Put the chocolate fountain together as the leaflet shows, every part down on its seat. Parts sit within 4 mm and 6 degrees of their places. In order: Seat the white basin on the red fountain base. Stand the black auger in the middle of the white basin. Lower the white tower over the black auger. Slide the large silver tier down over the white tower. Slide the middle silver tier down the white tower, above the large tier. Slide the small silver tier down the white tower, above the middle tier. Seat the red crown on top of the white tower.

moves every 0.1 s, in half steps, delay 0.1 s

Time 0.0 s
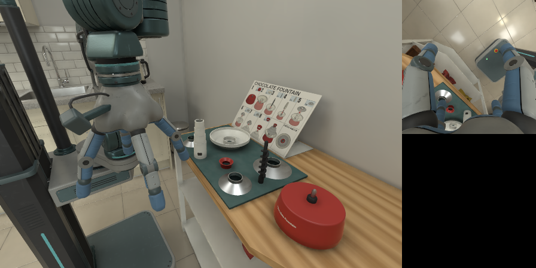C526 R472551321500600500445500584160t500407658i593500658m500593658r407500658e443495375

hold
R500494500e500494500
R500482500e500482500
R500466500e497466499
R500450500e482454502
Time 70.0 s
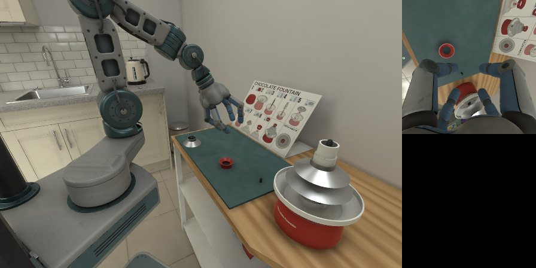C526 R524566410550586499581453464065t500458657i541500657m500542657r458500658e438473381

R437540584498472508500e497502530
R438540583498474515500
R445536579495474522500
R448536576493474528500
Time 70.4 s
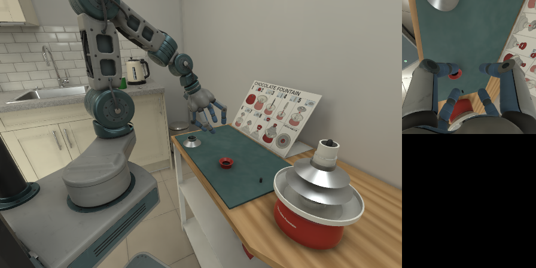C526 R509576429541591507591460485065t500458657i541500657m500542657r458500658e439473388

R448534576493476530500
R447534575491476531500
R445538579490478534500
R446542580490482534500
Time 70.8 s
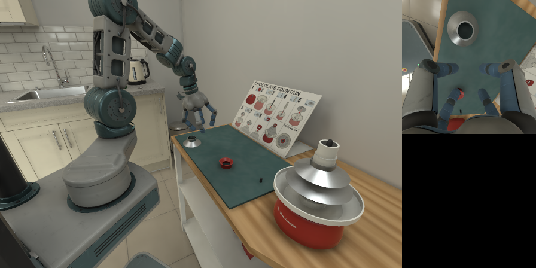C526 R499582443522597506598478501065t500458657i541500657m500542657r458500658e445475395

R448550576490488530500
R454556566494492525500
R470556542498496515500
R487548520500498507500
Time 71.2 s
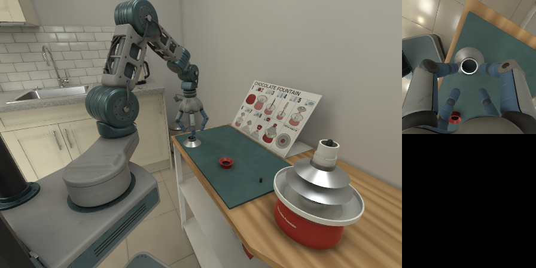C526 R488593458502600500600498510065t500458657i541500657m500542657r458500658e454482410

R497528507
hold
hold
hold
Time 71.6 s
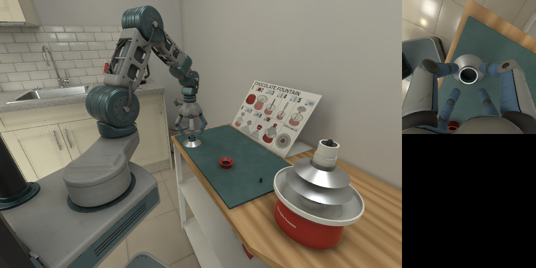C526 R487598459500600500599500510065t500458657i541500657m500542657r458500658e457485415

hold
R500516500t500501500i497500500m500498500r503500499
R500530500t500506499i490500498m500490498r511500497
R500534500t500502500i496500499m500497500r504500499
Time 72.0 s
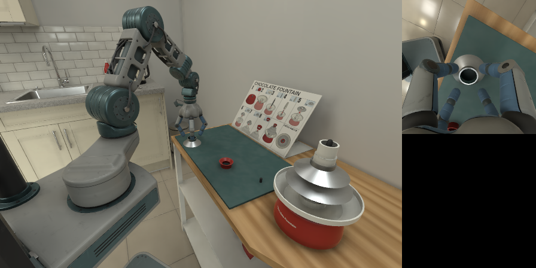C526 R487601459500600500599500510063t500459657i540500657m500541657r460500657e457486415

R500528500t500508498i489500497m500489497r512500497
R500516500t500499501i504500501m500504501r496500502
Rt500498501
Ri507500502r492500502
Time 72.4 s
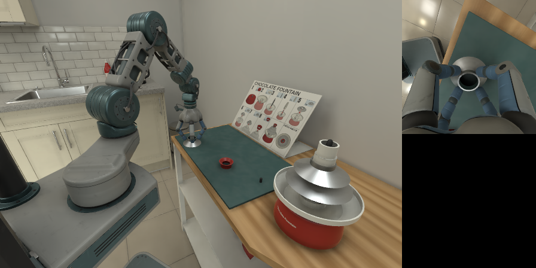C526 R487605459500600500599500510053t500463657i534500656m500535656r466500656e459488418

Rm500503501r496500501
hold
Rt500505500i496500500m500496500r505500500
hold
Rt500505500i495500500m500496500r506500500
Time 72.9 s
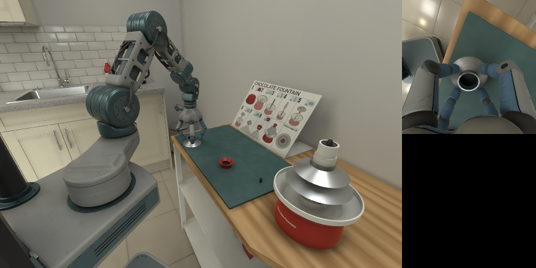C526 R487605459500600500599500510059t500462657i539500657m500539657r461500658e459488418

Rt500505500i495500500m500496500r505500500
Rt500505500i496500500m500496500r505500500
Rt500505500i495500500m500496500r505500500
Rt500505500i495500500m500496500r505500500
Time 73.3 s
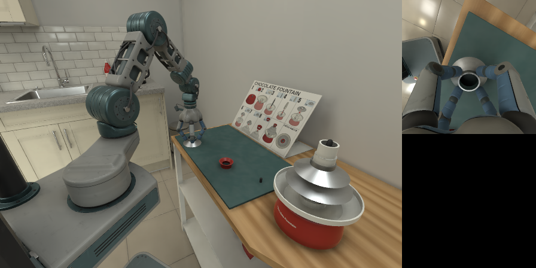C526 R487605459500600500599500510046t500468657i533500657m500534657r468500658e459488418

Rt500501500i499500500m500499500r502500499
Rt500506497i491500496m500491497r511500496
Rt500512494i482500492m500482492r519500491
Rt500515493i477500489m500477490r524500489
Ri478500490
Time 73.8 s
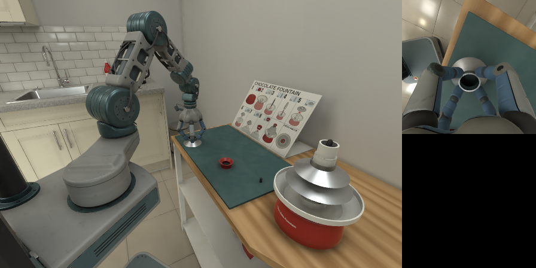C526 R487605459500600500599500510041t500471657i530500657m500531657r470500657e459488418

R502488499
R502468496
R509444488500502500500
R520424471500504500500
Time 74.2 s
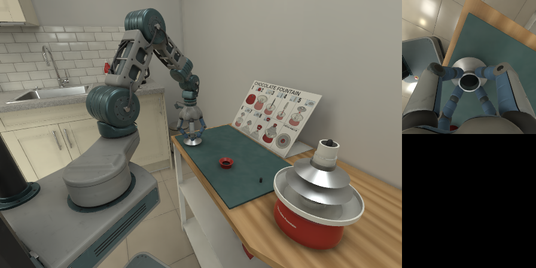C526 R487601459500600500599500510041t500472656i530500657m500531657r470500657e458487416

R534418453500508500500
R548424437498512501500
R555436429498516501500
R558446422498522501500
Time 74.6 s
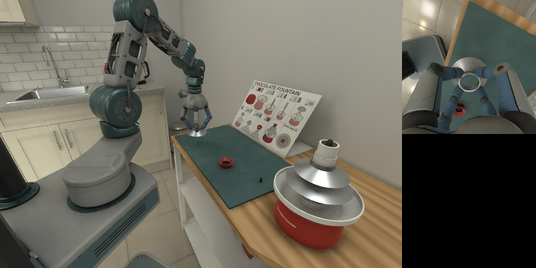C526 R495585449500600500600500503041t500472656i530500657m500531657r470500657e456479405

R560452418498524501500
R562456417498526501500
R563458416500526500500
R561460416500526500500
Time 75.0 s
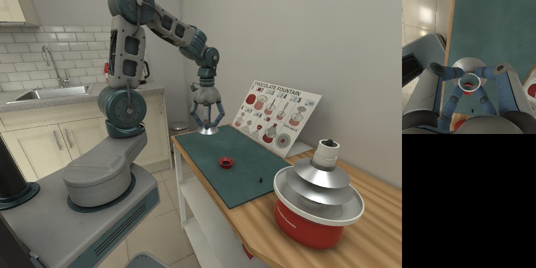C526 R509574429500600501599500483041t500472656i530500657m500531657r470500657e457475392

R562460417498526501500
R563458419497526499500
R562458417497524499500
R561458416500524500500
